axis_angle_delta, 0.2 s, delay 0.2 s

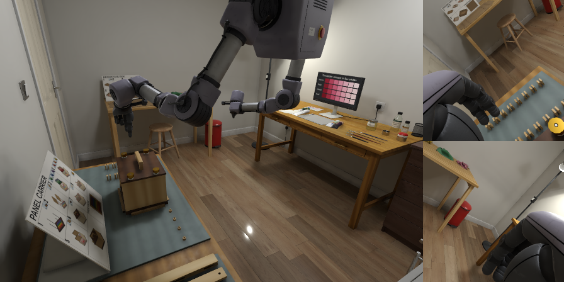R 463 -328 231, 17 -27 -95, 57 -76 32, 12, tips 15 34 124, 22 60 125, 5 61 126, -11 40 66, -27 38 60. L 501 399 301, 0 0 -100, -89 45 0, 60, tips 15 -9 124, 24 -84 126, 5 -84 125, -11 -40 66, -27 -38 59. Base. Camera -397 884 669, 60 -70 -39, -75 -66 2

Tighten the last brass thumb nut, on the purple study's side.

done
